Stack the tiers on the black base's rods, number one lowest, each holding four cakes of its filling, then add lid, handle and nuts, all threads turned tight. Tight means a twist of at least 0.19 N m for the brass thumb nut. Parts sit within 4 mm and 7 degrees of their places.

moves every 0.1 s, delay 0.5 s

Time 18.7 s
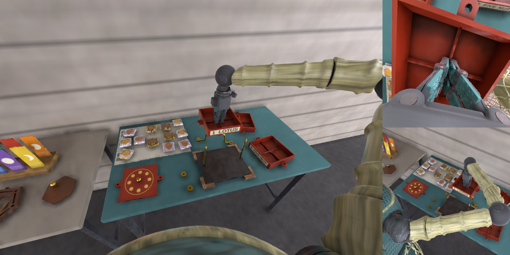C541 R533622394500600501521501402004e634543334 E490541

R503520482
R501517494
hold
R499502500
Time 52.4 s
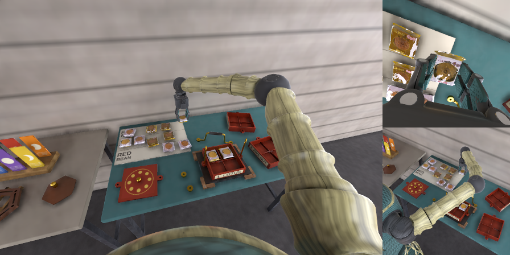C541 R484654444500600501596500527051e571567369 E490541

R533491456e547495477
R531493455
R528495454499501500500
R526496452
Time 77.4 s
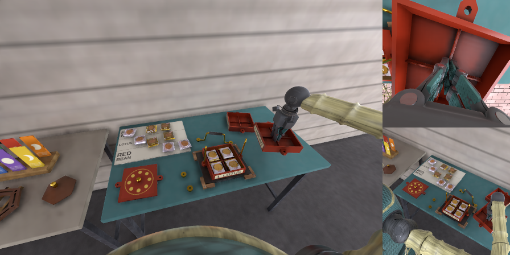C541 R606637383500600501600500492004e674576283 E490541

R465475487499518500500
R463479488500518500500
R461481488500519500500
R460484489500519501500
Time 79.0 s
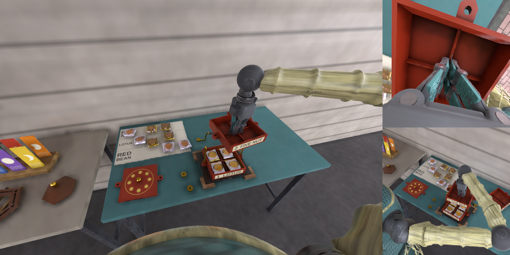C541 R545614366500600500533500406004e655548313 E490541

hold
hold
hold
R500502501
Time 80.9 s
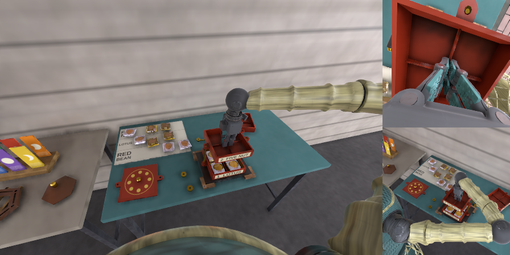C541 R540633367499600500523500403004e649551321 E490541

R499529500
R499527500e497512507
R499524499e498513506
R500517499
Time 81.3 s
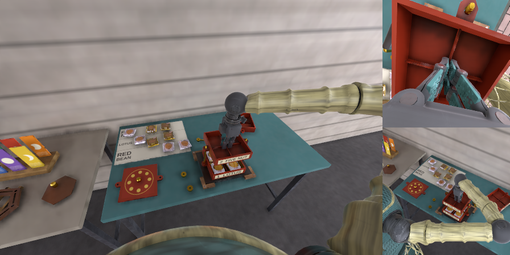C541 R540639367499600499523500403004e649553322 E490541

R500510500500500500515
R500505500
hold
hold
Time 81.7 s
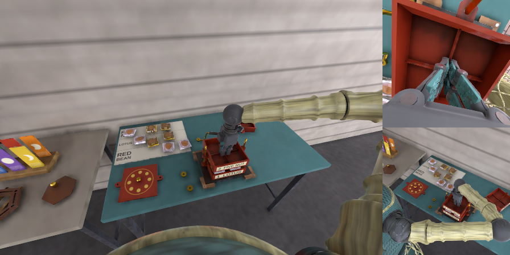C541 R540652367500600499523499403004e647557326 E490541

hold
hold
hold
R499500500
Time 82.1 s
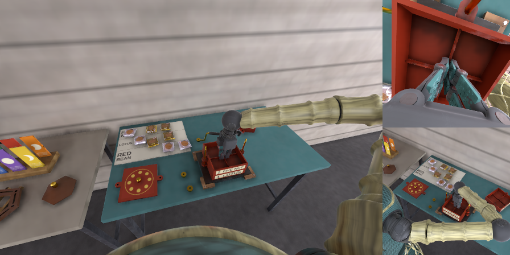C541 R540658367500600499523499403004e646560327 E490541

hold
hold
hold
hold
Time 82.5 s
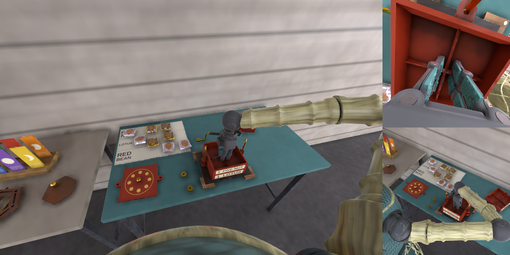C541 R540658367500600499523499403021e646560327 E490541

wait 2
R500493500
R499483500
R498469500
R495460502500498500500
R487462508500491500500
R478470514500484499500
R470480519500481499500
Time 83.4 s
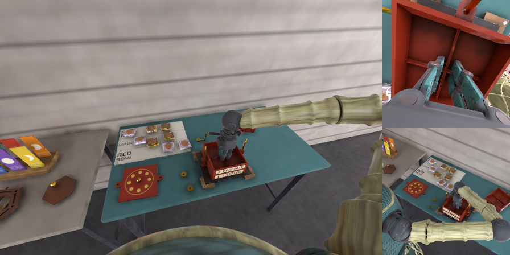C541 R540657367500600499523499403021e647559327 E490541

R466488521500481500508e470491526
R466495522500481500500
R466499523500481500518
R465502523501481500500
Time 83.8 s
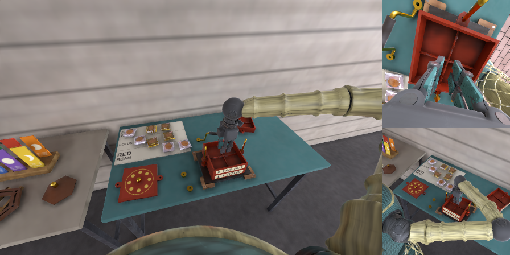C541 R537642368499600500529500404021e646553326 E490541

R465504522501481500514
R465506522501481500500
R466507523500481501513
R466509522500481501500
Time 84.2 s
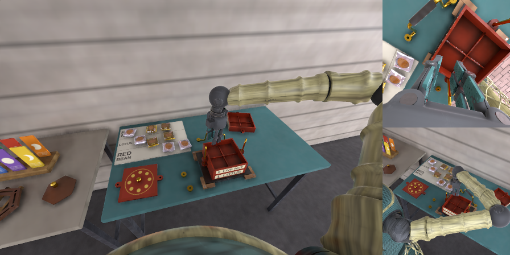C541 R523636377500600499555499416029e633548336 E490541

R466510522501481500513e468510520
R466511522501481500500
R467512522501481500500
R468513521501481500500
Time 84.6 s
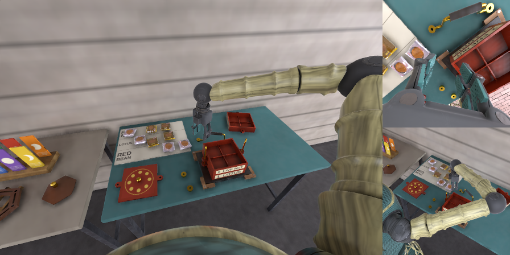C541 R508637387501600500577499436055e617547348 E490541

R468514521501482500500
R468515522500482500500
R468516521500481500500
R469517521501481501500
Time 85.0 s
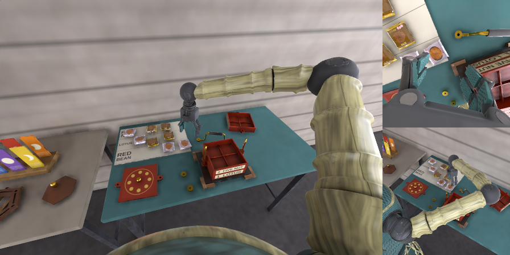C541 R493642397500600499592500461078e602551357 E490541

R470519520501481501500
R471521519501483500500
R473523518501485500500
R482521512501491500500
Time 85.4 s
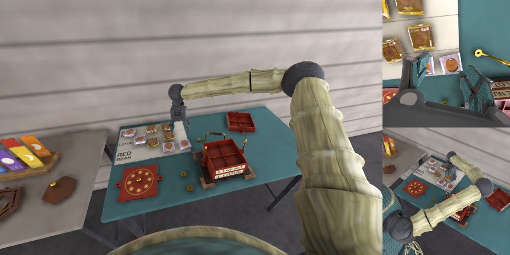C541 R478648406501600499599499489078e586556364 E490541

R492517506
R499509502
hold
hold
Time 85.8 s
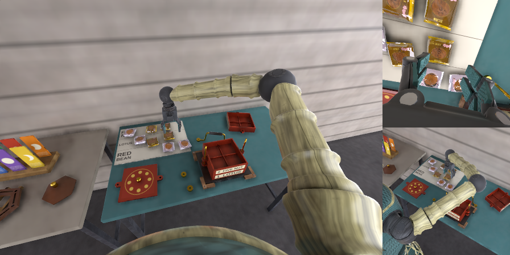C541 R465656415500600499599500517078e571564368 E490541

hold
R499507499
R498514498
R499517498
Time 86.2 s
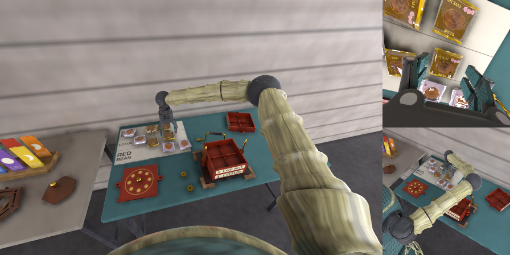C541 R460663418500600500597500525078e564569370 E490541

R500515499
R500509499
hold
R500500500
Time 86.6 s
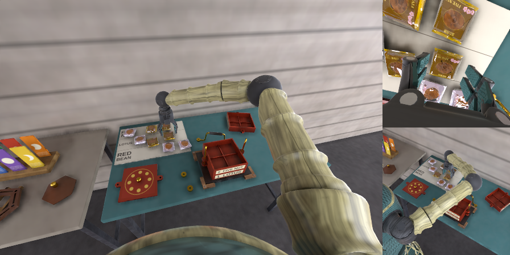C541 R460664418500600500597500525078e564569370 E490541

R500500500500500500472
hold
hold
hold
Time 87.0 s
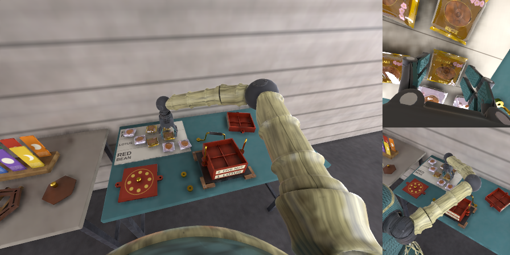C541 R459670418500600500597500525078e563572370 E490541

hold
hold
R500501500500500500496
hold
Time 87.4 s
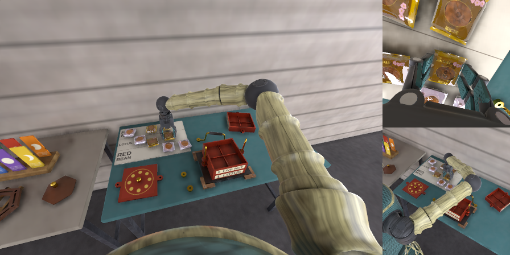C541 R459670418500600500597500525057e563572370 E490541

hold
hold
hold
hold
